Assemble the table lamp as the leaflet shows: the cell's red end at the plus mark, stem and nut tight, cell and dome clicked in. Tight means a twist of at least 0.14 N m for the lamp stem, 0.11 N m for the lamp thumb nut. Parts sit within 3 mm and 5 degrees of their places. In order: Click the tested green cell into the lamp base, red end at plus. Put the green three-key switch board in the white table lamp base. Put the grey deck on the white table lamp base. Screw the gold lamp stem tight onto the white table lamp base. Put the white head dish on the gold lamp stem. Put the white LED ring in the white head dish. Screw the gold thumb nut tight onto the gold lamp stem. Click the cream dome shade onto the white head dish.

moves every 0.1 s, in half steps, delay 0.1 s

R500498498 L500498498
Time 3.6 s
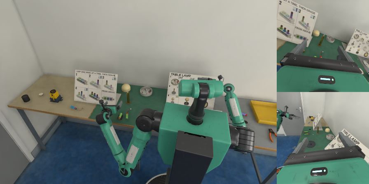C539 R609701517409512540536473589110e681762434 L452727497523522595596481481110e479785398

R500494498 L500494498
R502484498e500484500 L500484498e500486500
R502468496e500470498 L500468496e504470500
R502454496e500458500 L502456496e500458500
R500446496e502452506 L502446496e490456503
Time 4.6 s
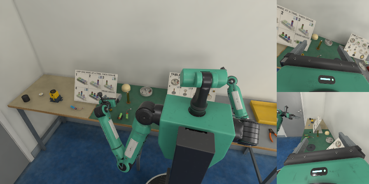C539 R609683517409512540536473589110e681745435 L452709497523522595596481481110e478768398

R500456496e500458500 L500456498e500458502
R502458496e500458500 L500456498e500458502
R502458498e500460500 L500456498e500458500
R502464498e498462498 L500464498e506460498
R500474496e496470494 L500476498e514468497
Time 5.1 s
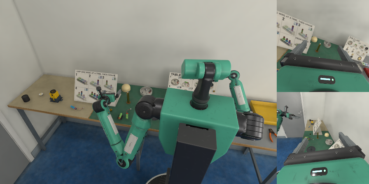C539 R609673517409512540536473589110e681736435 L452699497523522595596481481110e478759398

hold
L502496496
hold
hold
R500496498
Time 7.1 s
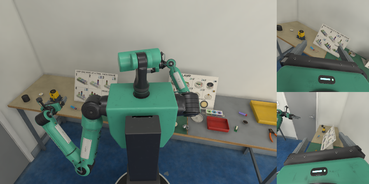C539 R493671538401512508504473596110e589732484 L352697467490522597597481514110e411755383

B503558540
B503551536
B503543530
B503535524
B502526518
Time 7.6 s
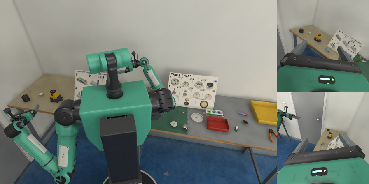C539 R450671536401512496493473596110e552732494 L318697448478522595595481526110e388755372

B501516511
hold
hold
hold
hold
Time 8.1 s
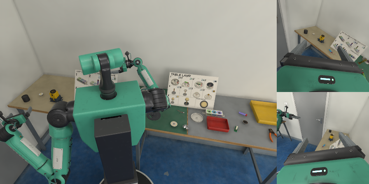C539 R444671536401512494491473596110e546732495 L315697445476522595594481528110e384755370

hold
hold
hold
hold
hold
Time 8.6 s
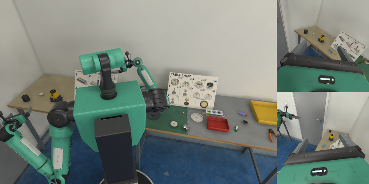C539 R443671536401512494491473596110e546732495 L314697445476522595594481528110e384755370

R500500496498500500500
R496504492494500496500
R491510488490498491500
R487514483485498489500
R483522479479498485500
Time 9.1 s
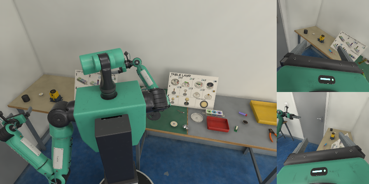C539 R442672534401515492489479597110e546731496 L314697445476522595594481528110e384755370

R481526473473498481500
R480532469469498474500
R480538467465500470500
R480544465462504466500
R482550463460508464500
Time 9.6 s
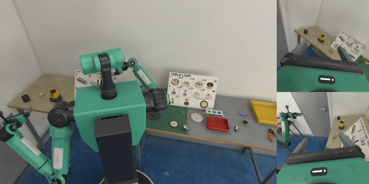C539 R436683526408535485489514598110e545727500 L314697445476522595594481528110e384755370

R484556461458512460500
R490558461458516456500e503472522
R496562464458520452500e505468524
R502564466461526450500e503470522
R508566468463532448500e501470522
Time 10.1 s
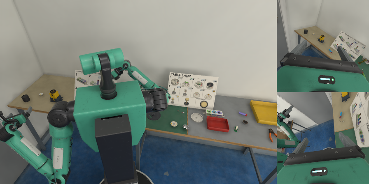C539 R433698518423560480514547587110e546722504 L314697445476522595594481528110e384755370

R514566471465536448500e503470522
R519566475469540448500e503470520
R527564479475544449500e501470520
R531560484479548451500e501470518
R535554488484550453500e501472518
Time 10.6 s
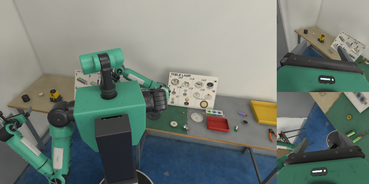C539 R437716512450585483565550557110e546714509 L314697445476522595594481528110e384755370

R539550490488550455500e501470516
R540548494492550458500e503470516
R542542498496548462500e503474514
R542536498498544466500e501478512
R538530500502542470500e501480510
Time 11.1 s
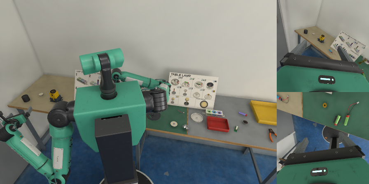C539 R447729511478597491596523514110e547707513 L314697445476522595594481528110e384755370

R534524502505538474500e501478510
R532520502505534478500e502482508
R528516501505528482500e502486506
R524512501505522486500e502490504
R518508501505516490500e502490504
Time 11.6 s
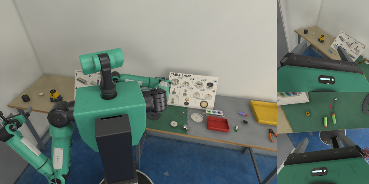C539 R456736511498600499598502482110e548702516 L314697445476522595594481528110e384755370

R512504501502510494500e500496502
hold
hold
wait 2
R502498496
hold
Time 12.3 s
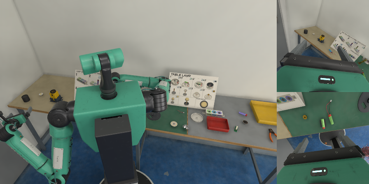C539 R457736512500600500597500477110e548701516 L314697445476522595594481528110e384755370

hold
R502514498500500500460e506492502
R502534498500500500460e510484505
R502562498500500500460e510504497
R502588496500500500471e509530484
